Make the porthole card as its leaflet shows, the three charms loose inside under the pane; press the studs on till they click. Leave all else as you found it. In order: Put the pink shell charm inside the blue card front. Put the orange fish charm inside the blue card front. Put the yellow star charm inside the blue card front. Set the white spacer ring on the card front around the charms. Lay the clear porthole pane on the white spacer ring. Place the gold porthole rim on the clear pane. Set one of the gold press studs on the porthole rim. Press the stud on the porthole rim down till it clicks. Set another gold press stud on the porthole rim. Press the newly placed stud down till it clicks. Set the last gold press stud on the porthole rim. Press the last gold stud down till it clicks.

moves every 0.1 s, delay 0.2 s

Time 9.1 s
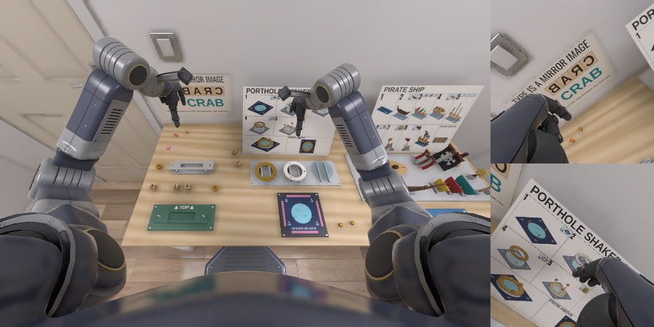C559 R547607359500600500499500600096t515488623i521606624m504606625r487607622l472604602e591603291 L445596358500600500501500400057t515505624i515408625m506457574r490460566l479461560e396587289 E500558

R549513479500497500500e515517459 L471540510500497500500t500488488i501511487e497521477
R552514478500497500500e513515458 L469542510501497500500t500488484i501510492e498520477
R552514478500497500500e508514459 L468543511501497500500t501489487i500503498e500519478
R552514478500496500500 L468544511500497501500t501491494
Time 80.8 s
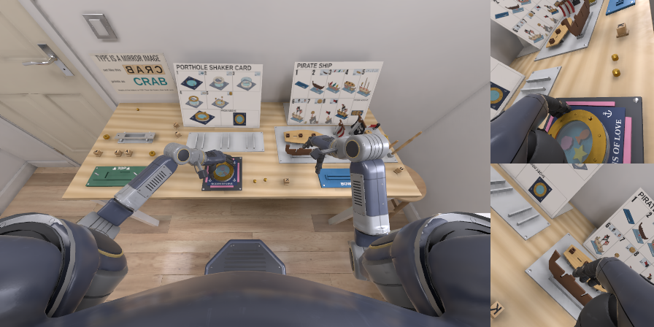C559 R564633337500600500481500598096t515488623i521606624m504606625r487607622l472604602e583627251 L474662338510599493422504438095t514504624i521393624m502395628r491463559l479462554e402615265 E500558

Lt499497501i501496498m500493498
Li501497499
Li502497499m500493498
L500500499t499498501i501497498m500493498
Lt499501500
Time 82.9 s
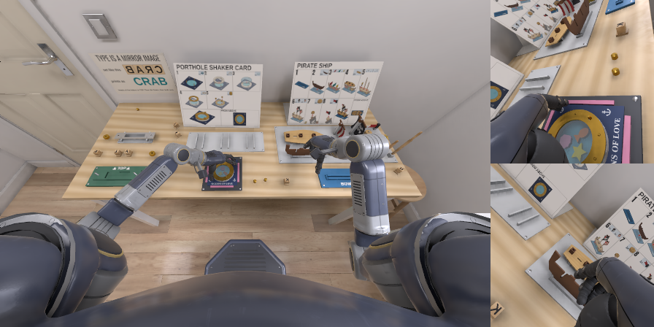C559 R564633337500600500481500598076t515488623i517605624m505552601r488556608l474567608e583627251 L474663338510599492422503438096t515508624i523381618m504377622r491463559l479462554e402615264 E500558

Rm500500494r500500498l500501493
Rr500500498l500500498
Rr500501496l500500498
Rl500500498
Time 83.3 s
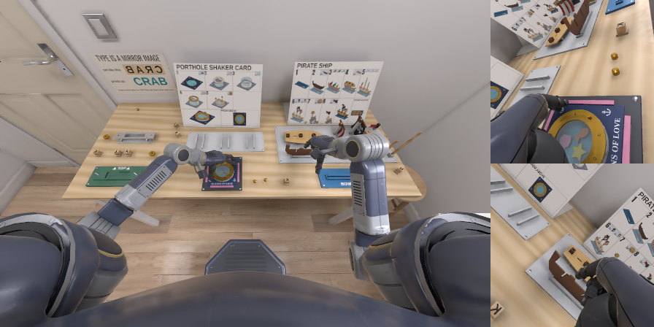C559 R564633337500600500481500598072t515488623i515605624m506543577r490539570l479539562e583627251 L474663338510599492422503438096t515507624i523380618m504377622r491463559l479462554e402615265 E500558

hold
R495502498500499500500t500507502i500487502 L500498499
R486508497500496500500t500512501i500483498 L500496499
R475514495500490500500t500511501i500484496 L500491499
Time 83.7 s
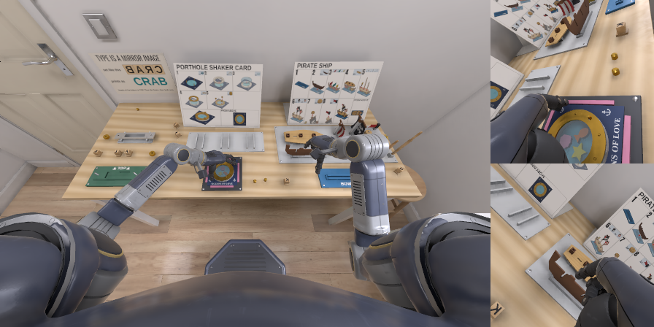C559 R564633337500600500481500598072t515488623i515605624m506544574r490540566l479539560e583627251 L474663338510599492422503438096t515507624i523380618m504377622r491463559l479462554e402615265 E500558

R463521493500484500500t500510499i500488487 L500482499
R456526492500480500500t500509495i501488485 L491476499e490490503
R452529492501476500500t500511488i501489488 L474477499501500501500e484488495
R451529492501475500500t500512483i501490494 L459480498e482488486
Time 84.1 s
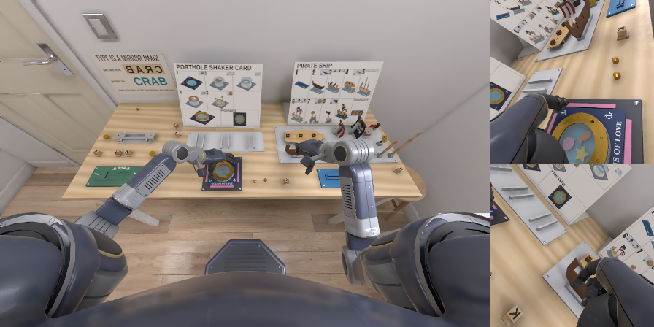C559 R553639335500600499467501594049t515500624i515585620m506544574r490540566l479539560e577630248 L474658338510599493422503438096t515507624i523380618m504377622r491463559l479462554e401614265 E500558

R453528492500478501500t501510487i501492499 L450483497501500502500e482489481
R461526493500483501500t501512493 L446487497501500502500e484489480
R473523495500490500500t501510498 L446489497501500502500e486489481
R485516496500495500500t500501499i501497499l500500499 L446488497502500503500e487488483
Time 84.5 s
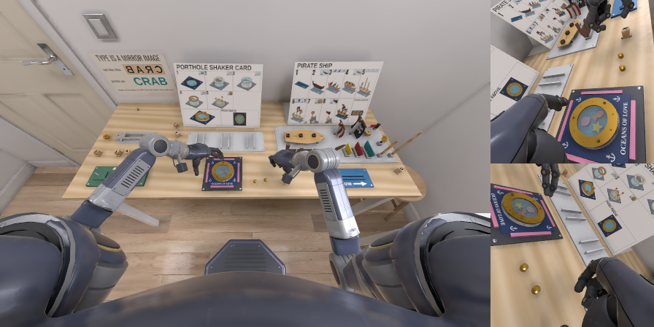C559 R532652332500600500436500577028t516515609i517572608m506544574r490540566l479539560e571632247 L458649338508600494422503438096t515507624i523380617m504377622r491463559l479462554e394608260 E500558

R495507498i500499499 L446488497502500503500e488488485
Rt500500499 L446489497501500503500e489488488
Rt500503500 L445489498501500503500e490487490
Ri500501501l500500501 L447489498501500502500e491487492
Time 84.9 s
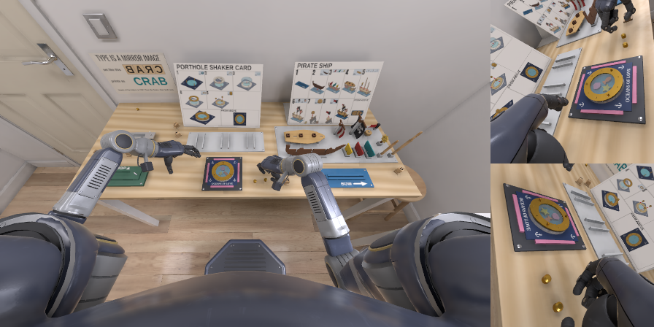C559 R524660331501600500429501570020t517520607i518568607m506544574r490540566l479539559e569632246 L433644337505600497422502438096t515507624i523380617m504377622r491463559l479462554e388604251 E500558

R501500499t500501500i500499500 L450490497501500502500e492488495
Rt500503499i500497499m500500498r500500499l500501499 L457494498501500502500e494491497
Rt500501500i500499500m500499500r500500501l501500500 L469501498e497495500
Rt501502500i500501500m500500501r500500501 L483504498500500501500
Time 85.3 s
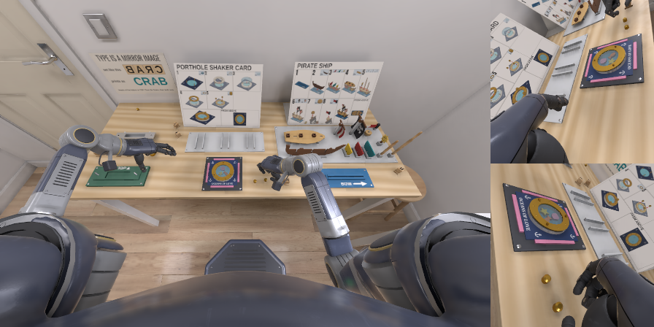C559 R524660331500600500429501570018t516523607i517568608m506544574r490540566l478539560e569632246 L409640336501600499422501438096t515507624i523380617m504377622r491463559l479462554e384598247 E500558

Rr500500501 L494502499
hold
Li500498499
L501499499
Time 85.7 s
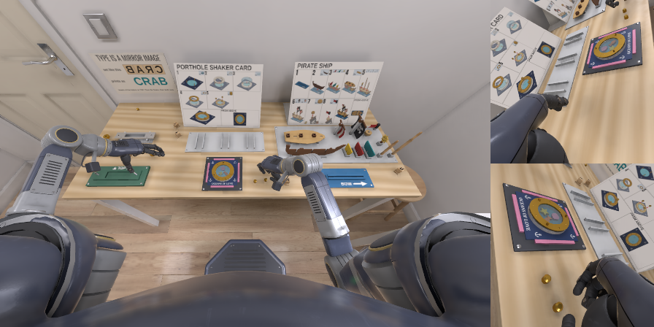C559 R524660331500600500429501570016t517525606i517568607m506543574r490540566l479539560e569632246 L400641336500600500422500438096t515507624i523380617m504377622r491463559l479462554e384597246 E500558

hold
Li500498499
Li500498499
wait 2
Li500501500
R502500499 L502499500
hold
Li500502501
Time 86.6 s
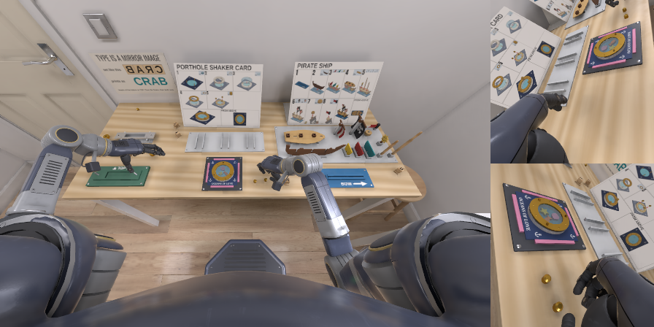C559 R524660331500600500429501570015t517526606i517568607m506544575r490540566l479539560e569632246 L400641336500600500422500438096t515507624i523377615m504377622r491463559l479462554e384597246 E500558

R501500499
hold
R501501499 Li500502501
R499510500501497501500 Li500502501
R496520500501494501500e503500500
R497523500500495500500e502500500 Li500501501
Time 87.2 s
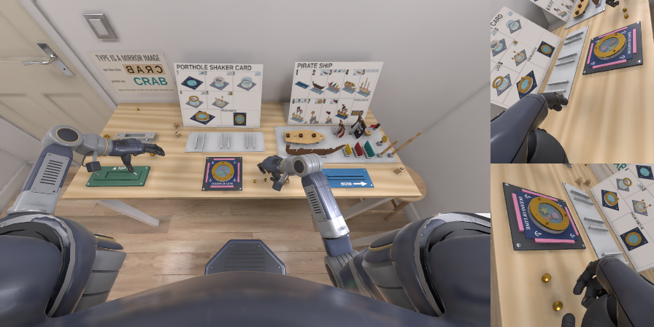C559 R525660331500600500429501570015t517526606i517568607m506544575r490540566l479539560e569632246 L400641336500600500422500438096t515507624i523380617m504377622r491463559l479462554e384597247 E500558

R500522500e496501497 Li500501501
R500513499e495501497
Re498500499 Li500498499
Ri500500501
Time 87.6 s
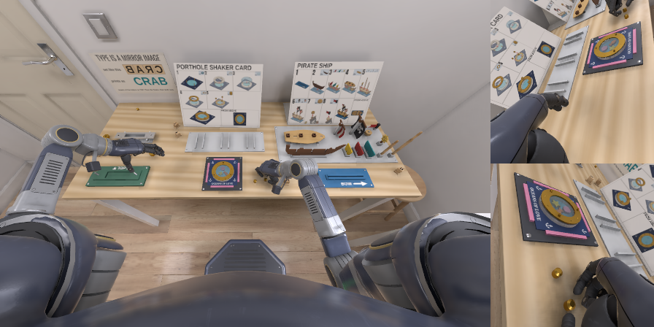C559 R523669331500600500424500565015t517526606i517568607m506544575r490540566l479539560e568632245 L400641336500600500422500438096t515507624i523381618m504377622r491463559l479462554e384597247 E500558

L501499499
Rt500503500i500498501 Li500498499
R501502499500499500500t500505500i500496501
hold
Ri500496501 Li500499500
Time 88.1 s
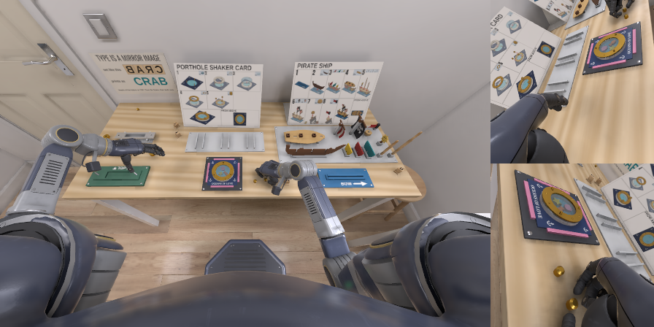C559 R523670332500600500425500566015t517526606i517568607m506544575r490540566l479539560e567633244 L400641336500600500422500438096t515507624i523379617m504377622r491463559l479462554e384597247 E500558

Ri500496501
Ri500496501
Rt500502501i500496501 Li500498499
Rt500503501i500496501 Li500498499
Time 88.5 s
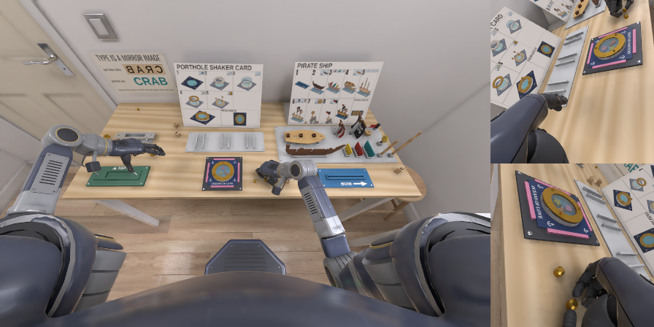C559 R523670332500600500424499565008t517531606i518564607m506544574r490540566l479539560e568632245 L400641336500600500422500438096t515507624i523378616m504377622r491463559l479462554e384597247 E500558

Rt500503500i500496500
Rt500503500i500496501
Rt500499500i500500501 Li500499500
Rt500500499i500498499m500500499r500500499l500500499
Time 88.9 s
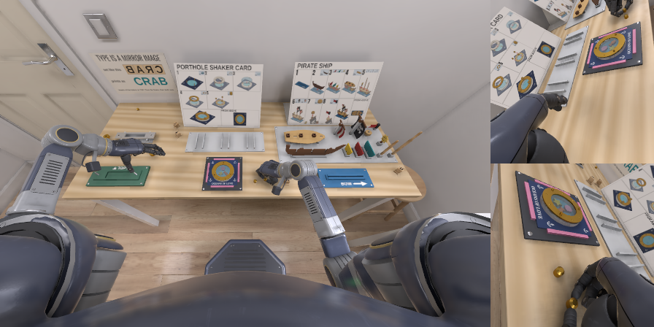C559 R523670332500600500424499565004t517533607i518560607m506544574r490540566l479539560e568632245 L400641336500600500422500438096t515507624i523377616m504377622r491463559l479462554e384597247 E500558

Rt501503498i501496498m500500497r500500497l500500498
Rt501505498i501495498l501500497 Li500501500
Rm500500497r500500497
R501499498t501505498i501495499m500500497r500500497l501500497 Li500502501
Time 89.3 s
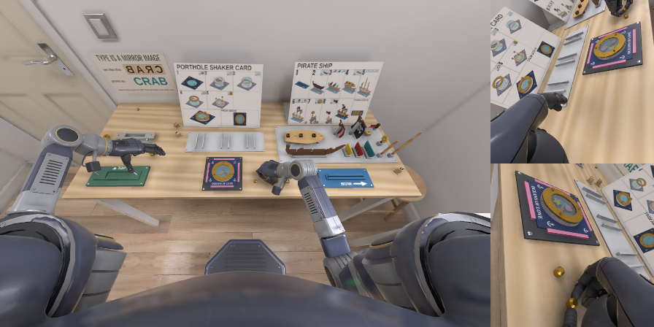C559 R523670332500600500424499565004t517533606i518559607m506544573r490540565l479539559e568632245 L400641336500600500422500438096t515507624i523377615m504377622r491463559l479462554e384597247 E500558

R501494498m500500497r500500497 Li500502502
R501484499500498500500m500500497r500500497l500500497
R499475499500494500500t500502499i500497499m500500497r500500497 Li500501501
R485473500500484500500i500498499m500500497l500501498 Li500498499
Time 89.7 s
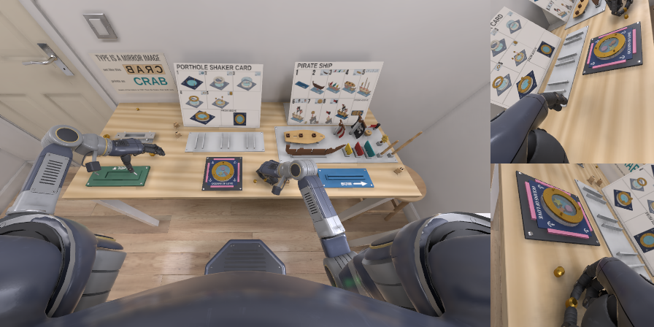C559 R523669331500600500424500565002t518534606i519558607m506544569r490540562l480539555e568632245 L400641336500600500422500438096t515507624i523378616m504377622r491463559l479462554e384597247 E500558

R469477502500474500500t500502500r499501499
R460484504500469500500r499502500
R457492504500468501500t500503499i501496498r499502500l500501500 Li500498499
R456497504500468501500m500501499r500501499
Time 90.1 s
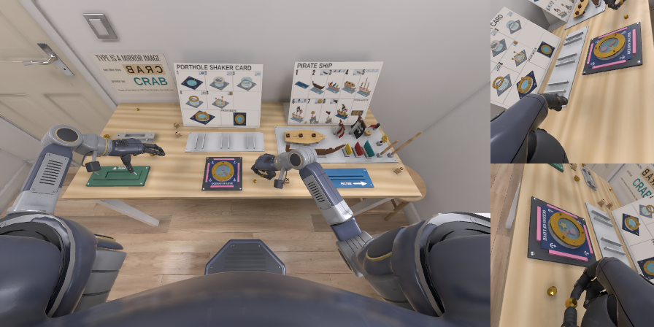C559 R516659332501600500411500545002t518534606i518559608m506544566r490540559l479540553e580627260 L400640336500600500422500438096t515507624i523378616m504377622r491463559l479462554e384597247 E500558

R455499504500468501500t500504498m500501498r500501498l500501499
R455502504500471501500t500505498i500495498
R457507503500475501500m500500498r500501498
R472512502501484501500t501505498l500501499
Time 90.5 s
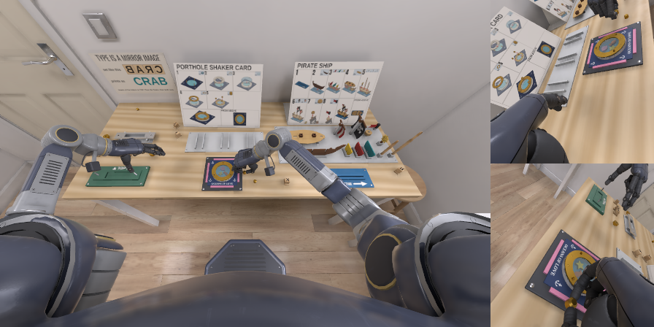C559 R497656334501600500400501497003t518534606i519558607m506545565r490542558l479541553e578616286 L400640336500600500422500438096t515507624i523377616m504377622r491463559l479462554e384597246 E500558

R489515500t501506498i501494498
R500511499r500501499
Rt501504498i501496498
Rt500502499i500498499m500500501
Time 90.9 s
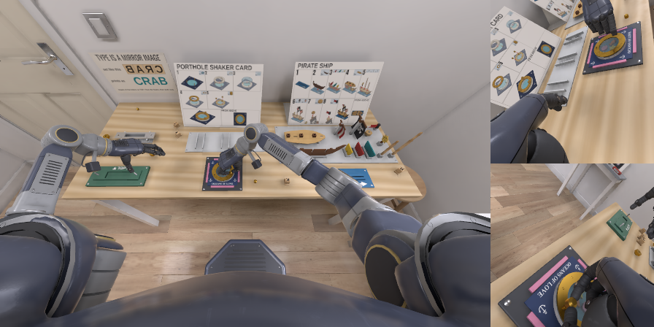C559 R484661335501600500404501473002t518534606i518558607m506545563r490543557l478542551e567611296 L400641335500600500422500438096t515507624i523377616m504377622r491463559l479462554e384597246 E500558

Rm500500502r500499501l501499501
R500500500m500500503r500499502l501499502
R500500501
R499500502
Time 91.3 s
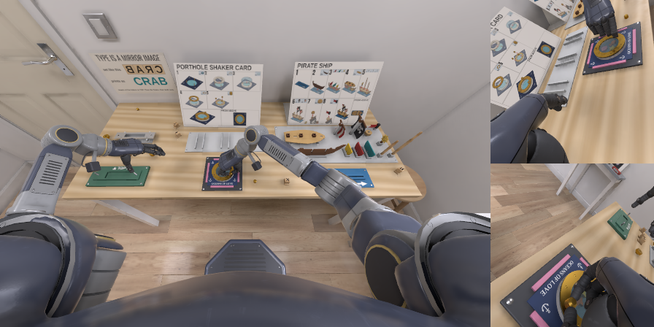C559 R484662335500600500404500473002t518534606i518558608m506545564r490543556l478542551e567612296 L400641335500600500422500438096t515507624i523377616m504377622r491463559l479462554e384597246 E500558

R499501501
R500501499
R501502499m500500501r500499501l500500501e501497502
R501502499
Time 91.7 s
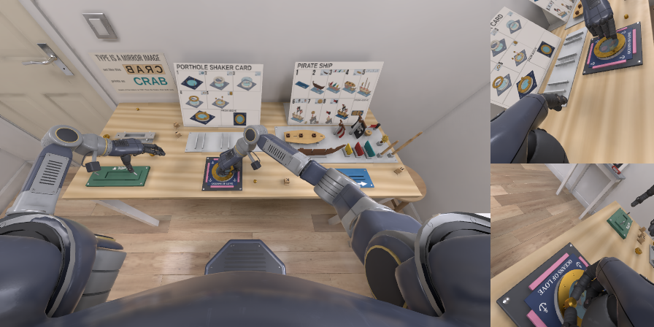C559 R483663336500600500404500473003t518534606i518558608m506544566r490542558l479541553e566611296 L400640335500600500422500438096t515507624i523377616m504377622r491463559l479462554e384597246 E500558

R502502499
R501503499
R501502499
Ri500497498
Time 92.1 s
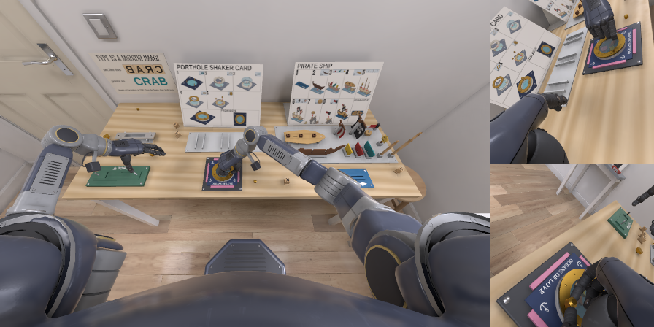C559 R483664336500600500404500473002t518534606i518558608m506544567r490541559l478541554e566611297 L400641335500600500422500438096t515507624i523377616m504377622r491463559l479462554e384597246 E500558

hold
hold
Ri500498499
Rt500501500i500499500
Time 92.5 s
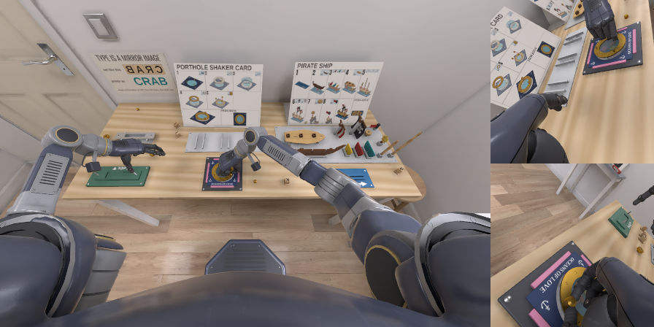C559 R483664336500600500404500473002t517534606i519557607m506544567r490541559l478541554e566611296 L400641335500600500422500438096t515507624i523377616m504377622r491463559l479462554e384597246 E500558

Rt500499500i500501500
Rt500498500i500502500
Rt500497500i500503500
Rt500496500i499504500
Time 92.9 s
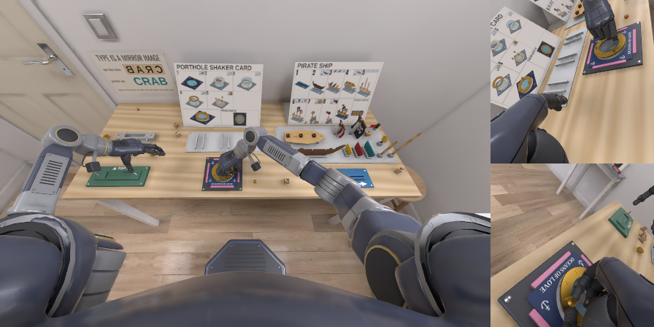C559 R483664336500600500404500473002t517534606i518558608m506544567r490541559l478541554e566611296 L400641335500600500422500438096t515507624i523377616m504377622r491463559l479462554e384597246 E500558

Rt500492501i499509500m500499503r500500502l500500502
Rt500494501i499508500m500499505r500498503l500499504
Rt500496500m500500505r500498503
Rm500500504r500499503l501499503
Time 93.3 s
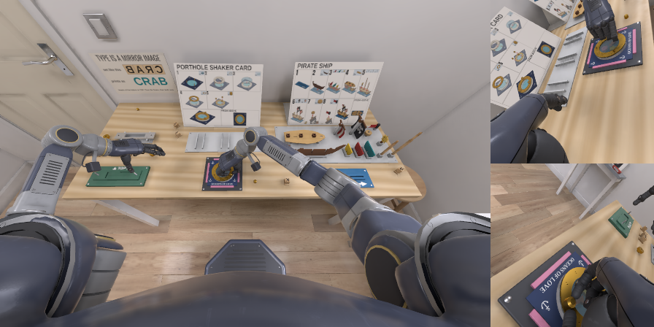C559 R483664336500600500404500473010t517529606i518563607m506544567r490541560l478541554e566611296 L400641335500600500422500438096t515507624i523377616m504377622r491463559l479462554e384597246 E500558

Rm500500503l501499502
Rr500500502
R501498499r500500502
R501495499
R501491500
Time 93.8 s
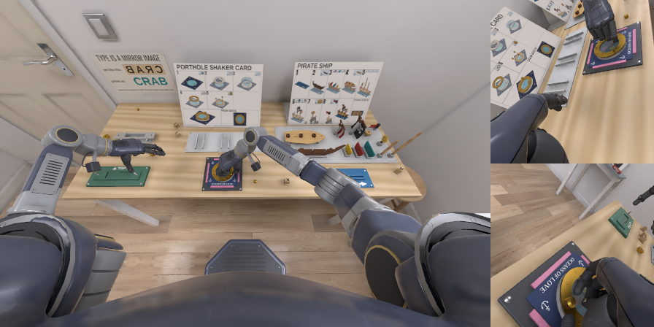C559 R483664336500600500404500473016t517525606i517568607m506543574r490540564l479539559e566611296 L400641335500600500422500438096t515507624i523377616m504377622r491463559l479462554e384597246 E500558

R503491500
R507493500
R512496500
R516499501
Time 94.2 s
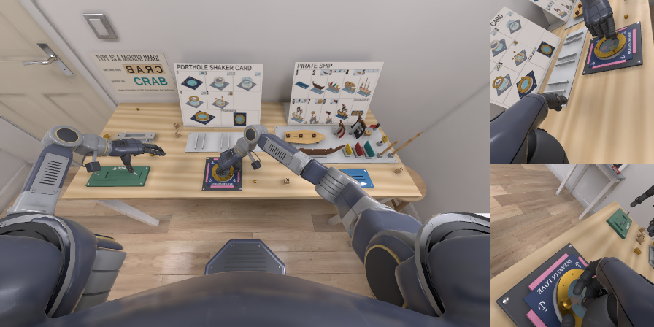C559 R484662336500600500404500473016t517525606i517568607m506544574r490540565l479539559e567611297 L400641335500600500422500438096t515507624i523377616m504377622r491463559l479462554e384597246 E500558

R512502500
R505505500
R501507499
R501508499
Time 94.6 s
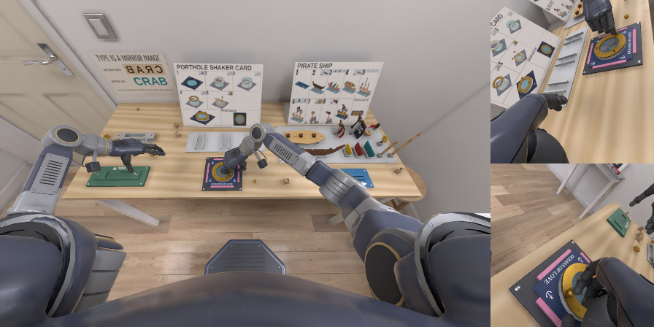C559 R489661337500600500404500473016t517525606i517568607m506544574r490540565l479539559e570611295 L400641335500600500422500438096t515507624i523377616m504377622r491463559l479462554e384597246 E500558

R502510499i499501502
R502512499i499502503
R503511499i499502504
Ri499503506
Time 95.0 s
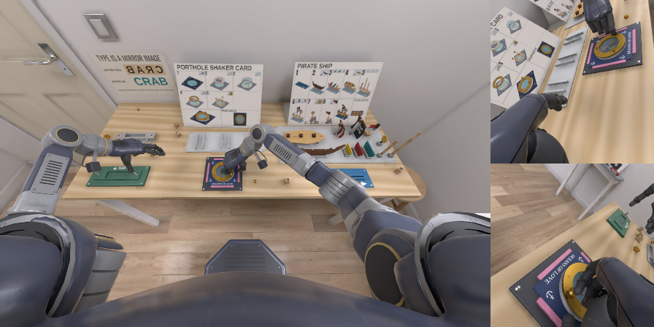C559 R488662337499600500404499473015t517525606i518567605m506544574r490540565l479539559e569612295 L400641336500600500422500438096t515507624i523377616m504377622r491463559l479462554e384597247 E500558

hold
Ri499504507
Ri498505507
R503504499i498505507
R503495499i498506507
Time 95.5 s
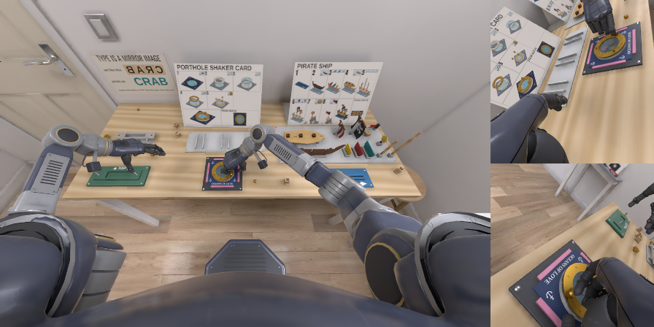C559 R488662337498600500404498473015t517525606i518566605m506544574r490540565l479539559e569612295 L400641336500600500422500438096t515507624i523377616m504377622r491463559l479462554e384597247 E500558

R503487499i498506506
R502481499500499499500
R515484495500495500500i501499498e511494502
R533492490500489500500i501496496
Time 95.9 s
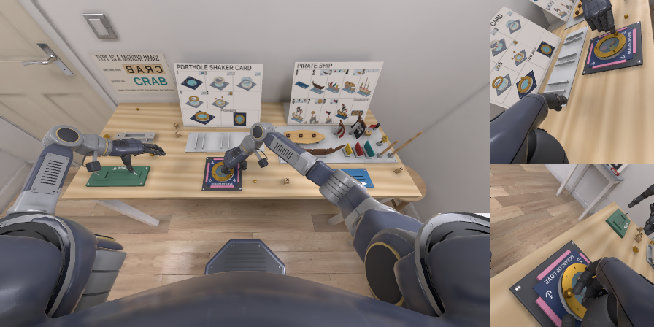C559 R489659337500600500404500473018t517525606i516571612m506544574r490540565l479539559e570611295 L400641336500600500422500438096t515507624i523377616m504377622r491463559l479462554e384597246 E500558

R543500488500486500500i501496496
R544506488500485500500
R534510490500488500500
R522513493499493500500i500500499
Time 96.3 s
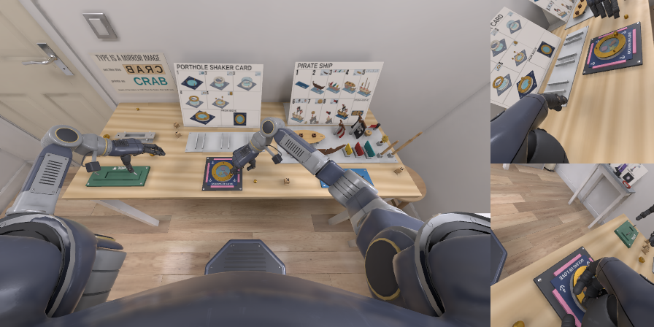C559 R501655334500600500408500460017t517525606i517569609m506544574r490540565l479539559e577611293 L400640335500600500422500438096t515507624i523377616m504377622r491463559l479462554e384597246 E500558

R511509496499497499500
R504503498500499499500
hold
hold
